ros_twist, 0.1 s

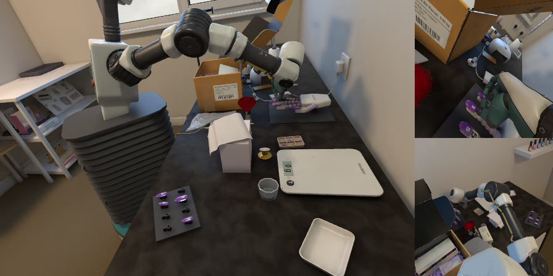R 575 -434 796, 4 0 -100, 47 88 2, 0, tips 18 36 103, 19 59 107, 7 44 67, -10 41 60, -22 40 54. Base. Camera -6 -1057 1195, 31 78 -55, 87 -46 -16

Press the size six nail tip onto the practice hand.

twist: {linear: {x: 0.000, y: 0.000, z: 0.000}, angular: {x: 0.04, y: -0.02, z: 0.00}}
gripper: {position: 0.000}
thumb: {thumb_x: 0.000, thumb_y: 0.000, thumb_z: 0.000}
index: {index_x: 0.000, index_y: 0.000, index_z: 0.000}
middle: {middle_x: 0.000, middle_y: 0.000, middle_z: 0.000}
ring: {ring_x: 0.000, ring_y: 0.000, ring_z: 0.000}
little: {little_x: 0.000, little_y: 0.000, little_z: 0.000}
cmd_vel: {linear: {x: 0.000, y: 0.000}, angular: {z: 0.00}}
